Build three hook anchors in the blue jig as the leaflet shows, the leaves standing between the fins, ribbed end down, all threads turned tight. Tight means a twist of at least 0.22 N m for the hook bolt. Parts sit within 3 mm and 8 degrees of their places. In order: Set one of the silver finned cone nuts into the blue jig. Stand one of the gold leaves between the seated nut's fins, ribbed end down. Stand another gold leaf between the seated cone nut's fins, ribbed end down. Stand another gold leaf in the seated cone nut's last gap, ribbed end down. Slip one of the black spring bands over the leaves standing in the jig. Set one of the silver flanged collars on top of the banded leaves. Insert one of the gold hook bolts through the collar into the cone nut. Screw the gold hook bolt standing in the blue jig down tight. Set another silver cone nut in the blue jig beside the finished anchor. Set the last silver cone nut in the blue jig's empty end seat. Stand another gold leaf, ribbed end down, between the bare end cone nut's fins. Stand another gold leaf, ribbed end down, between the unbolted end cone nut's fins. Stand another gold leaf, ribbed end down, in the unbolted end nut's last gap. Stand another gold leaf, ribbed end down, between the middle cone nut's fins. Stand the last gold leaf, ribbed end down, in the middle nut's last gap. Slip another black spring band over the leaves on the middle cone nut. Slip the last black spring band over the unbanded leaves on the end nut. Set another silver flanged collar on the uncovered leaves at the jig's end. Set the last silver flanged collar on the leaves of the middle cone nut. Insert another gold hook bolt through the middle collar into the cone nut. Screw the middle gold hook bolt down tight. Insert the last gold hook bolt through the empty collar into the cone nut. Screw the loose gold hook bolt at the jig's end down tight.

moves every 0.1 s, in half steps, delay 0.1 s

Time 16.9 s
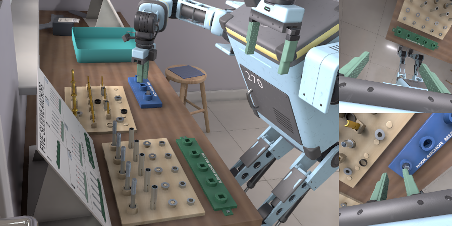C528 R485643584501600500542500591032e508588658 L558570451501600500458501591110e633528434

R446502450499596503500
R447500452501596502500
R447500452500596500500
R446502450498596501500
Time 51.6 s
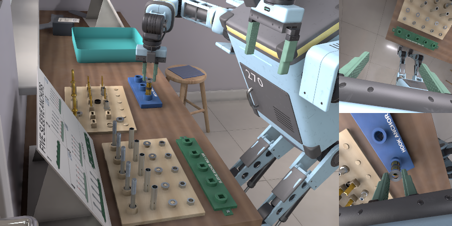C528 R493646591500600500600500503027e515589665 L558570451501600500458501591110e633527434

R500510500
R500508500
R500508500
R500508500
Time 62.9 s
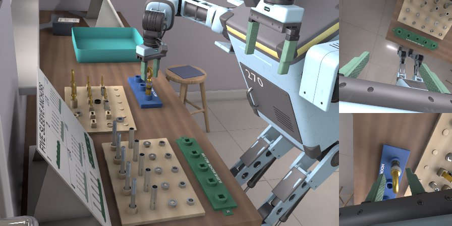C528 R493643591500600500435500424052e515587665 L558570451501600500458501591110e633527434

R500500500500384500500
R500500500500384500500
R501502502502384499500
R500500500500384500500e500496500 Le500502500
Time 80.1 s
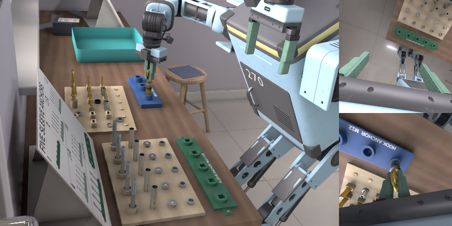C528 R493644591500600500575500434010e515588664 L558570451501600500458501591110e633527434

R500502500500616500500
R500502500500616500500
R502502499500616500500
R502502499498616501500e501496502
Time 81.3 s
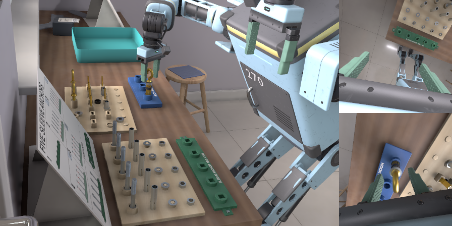C528 R493645591500600500445500416054e515587665 L558570451501600500458501591110e633527433

R500500500502384499500
R500500500502386499500
R500500500500384500500e498496501
R500500500499384498500
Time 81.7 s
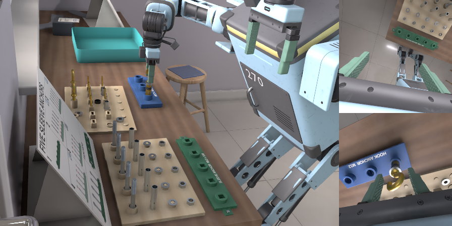C528 R493645591500600500527500404054e515588665 L558570451501600500458501591110e633527433

R500500500500384500500
R500500500502384499500
R500500500502384499500
R500500500500386500500e498494501
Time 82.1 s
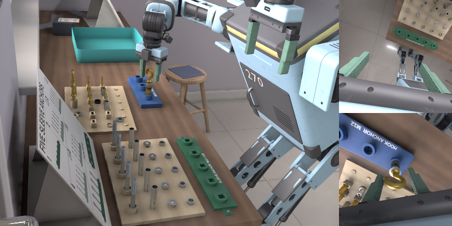C528 R493644591500600500591500458054e515588665 L558570451501600500458501591110e633527434

R500500500500386500500
R500500500500394500460
R500502500499470498460
R500502500500558500460
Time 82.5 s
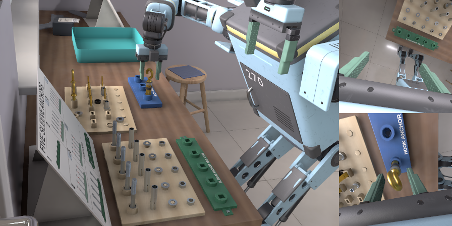C528 R493645591500600500595500531042e515587665 L558570451501600500458501591110e633527434

R500500500500606500465
R500500500500614500500e498498501
R500500500500616500500
R500500500500616500500
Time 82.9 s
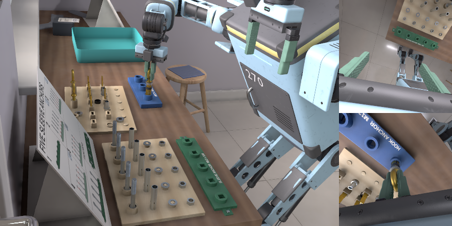C528 R493645591500600500591500459010e515588665 L558570451501600500458501591110e633527434

R500500500498616501500
R500500500498616501500e501496502
R502500499500616500500
R502500499500616500500
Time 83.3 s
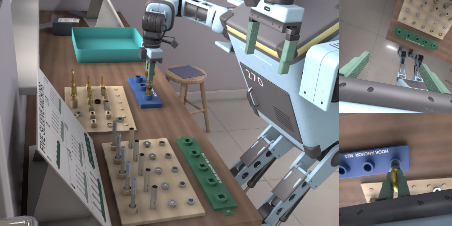C528 R493645591500600500529500404010e515588665 L558570451501600500458501591110e633527434

R502500499500616500500
R500500500498616501500
R500500500498616501500e501496502
R500500500498616501500
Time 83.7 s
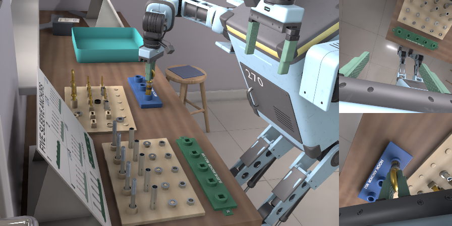C528 R493645591499600500446500416010e515588665 L558570451501600500458501591110e633527434

R499500498500588500540
R499500498499502498540
R500500500499424498536
R501500502500390500500e501496502
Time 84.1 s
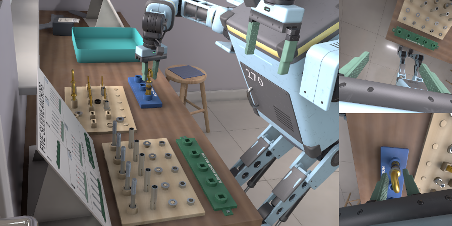C528 R493645591500600500423500436039e515588665 L558570451501600500458501591110e633527433

R500500500500384500500
R500498500500384500500
R500500500502384499500
R500500500502384499500
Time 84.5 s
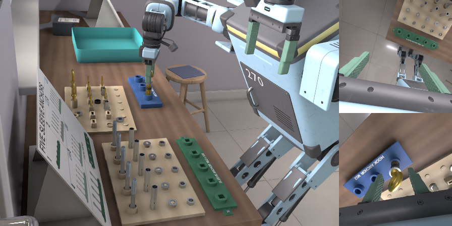C528 R493645591500600500498500400054e515587665 L558570451501600500458501591110e633527433

R500500500500384500500e500496500 Le500502500
R500500500500384500500
R500500500500384500500
R500500500500384500500
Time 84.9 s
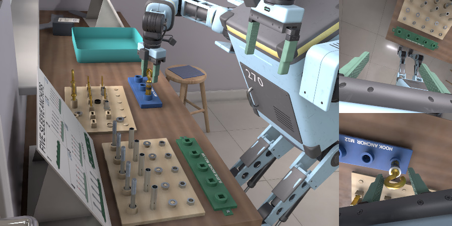C528 R493645591500600500574500433054e515587665 L558570451501600500458501591110e633527433

R500500500500386500500
R500500500502386499500e498496501
R500500500502384499500
R500500500500410500500
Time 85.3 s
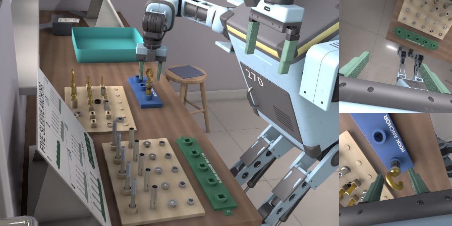C528 R493645591500600500599500511054e515588665 L558570451501600500458501591110e633527433

R500500500499456498500
R500500500500488500500
hold
hold
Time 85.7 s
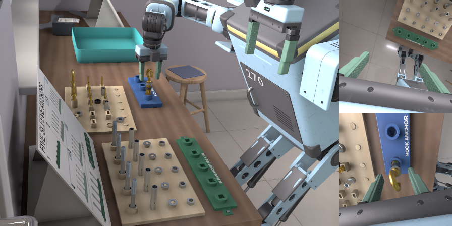C528 R493645591499600500591500541054e515588665 L558570451501600500458501591110e633527433

R500500500500548500460
R500500500500596500460
R500502500500614500460e500496500 Le500502500
R500502500498614501466
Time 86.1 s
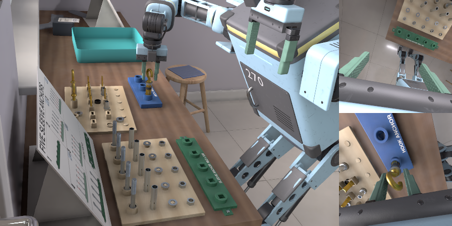C528 R493645591500600501600500498027e515588664 L558570451501600500458501591110e633527433

R500500500498616501500
R500500500500616500500
R500500500500616500500e498496501
R500500500500616500500
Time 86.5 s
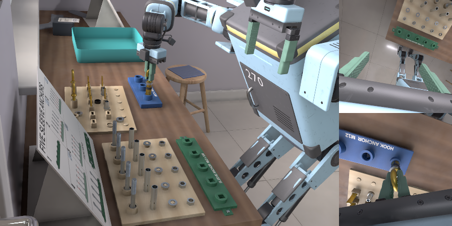C528 R493645591500600500564500423010e515588665 L558570451501600500458501591110e633527433

R502500499498616501500
R502500499498616501500
R502500499498616501500
R500500500499616498500e498496501
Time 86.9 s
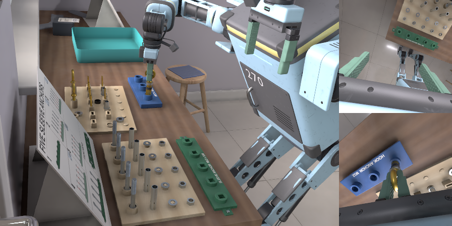C528 R493645591499600500484500401010e515588665 L558570451501600500458501591110e633527433

R500500500499616498500
R500500500500616500500
R502500499498580501540
R502500499500492500540
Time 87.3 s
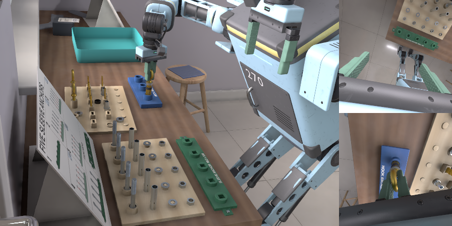C528 R493645591500600500416500445010e515588665 L558570451501600500458501591110e633527433

R500498500500418500538e497496499
R497498499500388500500
R500500500500384500500
R501502502502386499500
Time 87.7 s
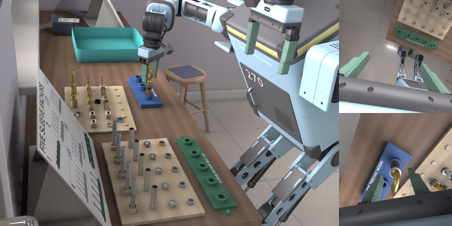C528 R493645591499600500459499409054e515587665 L558570451501600500458501591110e633527433

R500500500502386499500e497498499
R500500500502384499500
R500500500500384500500
R500500500499384498500
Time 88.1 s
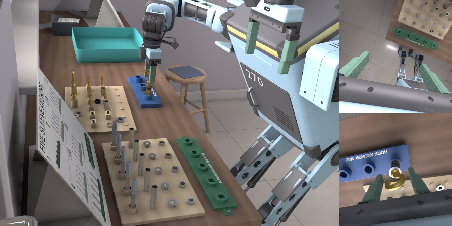C528 R493645591500600500541500409054e515587665 L558570451501600500458501591110e633527433

R500500500499384498500e498496501
R500500500502384499500
R500498500500384500500
R500500500500384500500
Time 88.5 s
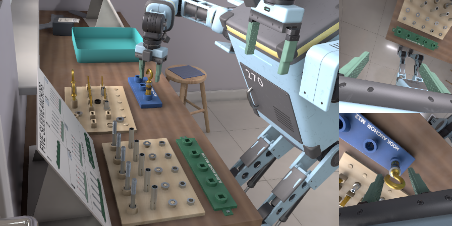C528 R493645591500600500596500472054e515587665 L558570451501600500458501591110e633527433

R500500500500386500460e498496501
R500500500500428500460
R500500500500492500460
R500502500500536500464
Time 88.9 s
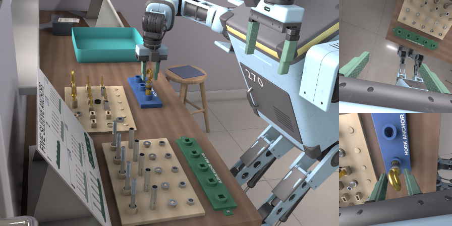C528 R493645591500600500594500533029e515587665 L558570451501600500458501591110e633527433

R500502500500550500500
R500502500500552500500
R500500500500494500500
hold
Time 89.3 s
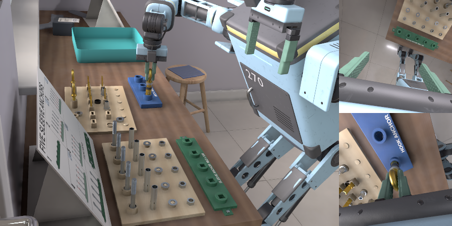C528 R493645591501600500600499504012e515587664 L558570451501600500458501591110e633527433

hold
hold
hold
R500500500500496500500
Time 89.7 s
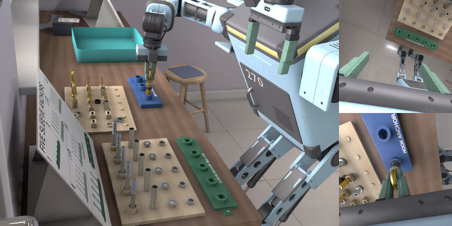C528 R493645591500600500599500517010e515588665 L558570451501600500458501591110e633527433

R500500500499490498500
R500500500499490498500
R502500499500494500511
hold
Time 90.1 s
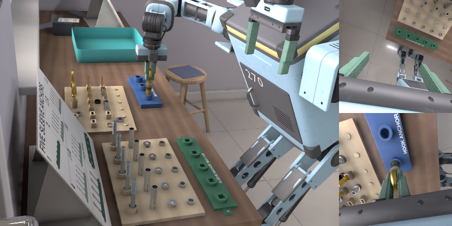C528 R493645591500600500597500523010e515588665 L558570451501600500458501591110e633527433

hold
hold
R498498501500500500511
R500484500
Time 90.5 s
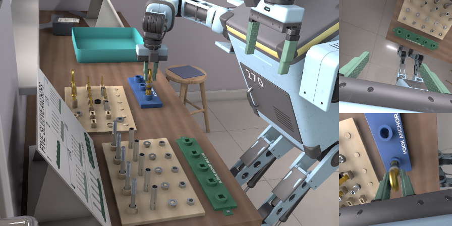C528 R493645591500600500597500523027e515588665 L558570451501600500458501591110e633527433

R500464500
R500444500
R497434499
R494452496
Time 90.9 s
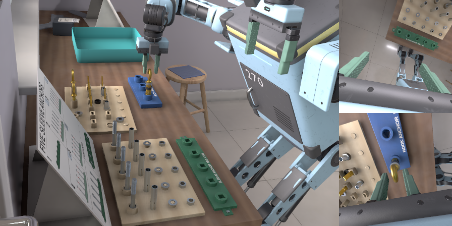C528 R493636591500600500597500523032e515586665 L558570451501600500458501591110e633527433

R486476490
R464492474e472486471
R438500457e456482453
R414506441e443484434
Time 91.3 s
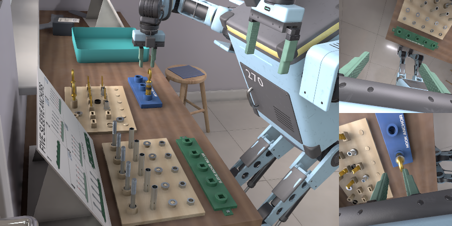C528 R488631587500600500597500523032e512584661 L558570451501600500458501591110e633527433

R400516431e436492420
R397538428e440500412
R402558429e446508410
R422574445
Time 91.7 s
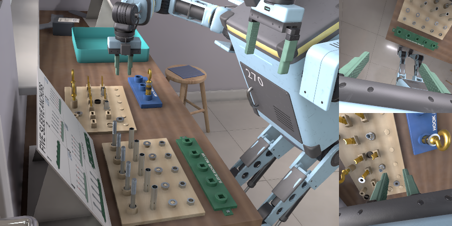C528 R467637572501600500597499523032e499581645 L558570451501600500458501591110e633527433

R445574461
R471560480
R489538493
R497518499
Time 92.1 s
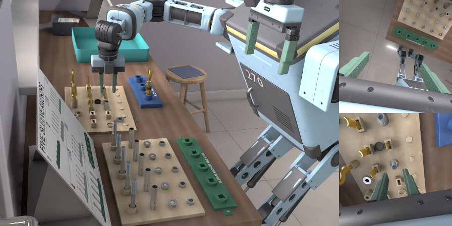C528 R457650565501600500597499523032e493586632 L558570451501600500458501591110e633527433

hold
R500500500
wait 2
R499508503499498498500
R497518505497498499500
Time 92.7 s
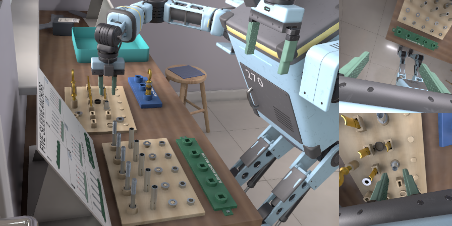C528 R457651564500600500597500523032e493587632 L558570451501600500458501591110e633527433

R499532504
R501542502
R500536500
R500524500
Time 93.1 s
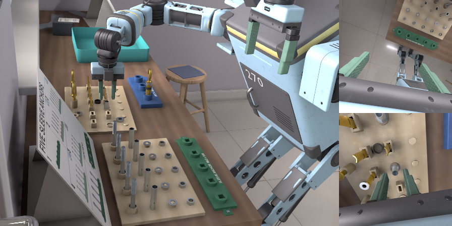C528 R457657565501600499597500524032e493590633 L558570451501600500458501591110e633527433

R499512498
R500508500500500500468
hold
hold
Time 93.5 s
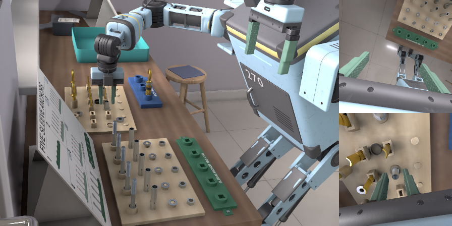C528 R457661565501600499597500524028e493592632 L558570451501600500458501591110e633527433

hold
R500496500
R500486500
R500470500
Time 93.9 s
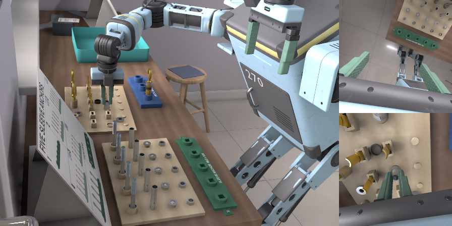C528 R457661565501600499597500524014e493592632 L558570451501600500458501591110e633527433

R500446500
R501426502
R508430512e506466513
R519448526
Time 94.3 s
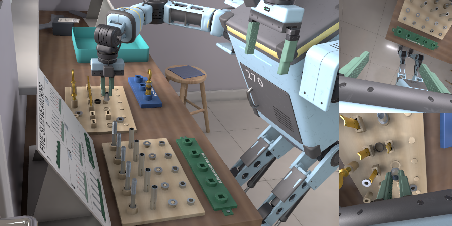C528 R457650565500600499597500524014e493588634 L558570451501600500458501591110e633527433

R536472554502498499500
R550490578
R563498598499496498500
R570500606
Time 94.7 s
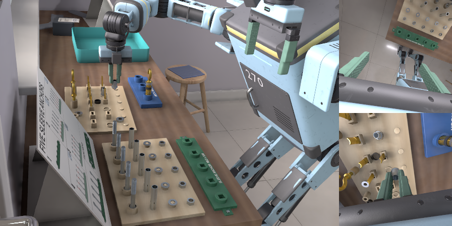C528 R464643576500600500597500525014e499585645 L558570451501600500458501591110e633527433

R573502609500496500500
R572506607502496499500
R564520595
R552536578502498499500
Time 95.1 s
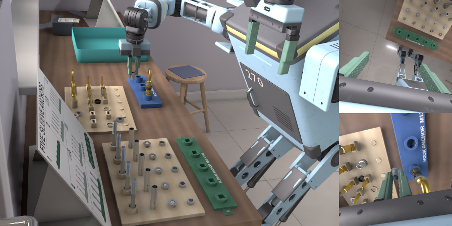C528 R479644599500600499596500528014e517588666 L558570451501600500458500591110e633527433

R535538550
R517530526
R506516511
hold
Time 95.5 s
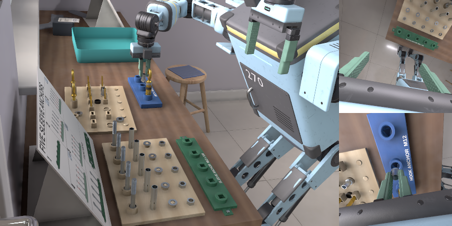C528 R487651611500600500596500529014e529591675 L558570451501600500458501591110e633527433

hold
R500500500
hold
R500504500
R500508500
R500510500498500501500
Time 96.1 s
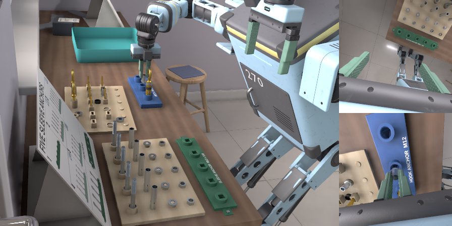C528 R487652611500600500596500529014e530591675 L558570451501600500458501591110e633527433

R497508499
R498510501
R500510500
R500512500
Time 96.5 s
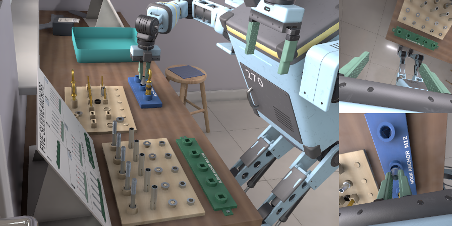C528 R487654611500600499596500529014e530591675 L558570451501600500458501591110e633527433

R500512500
R500512500
R500510500
R500510500
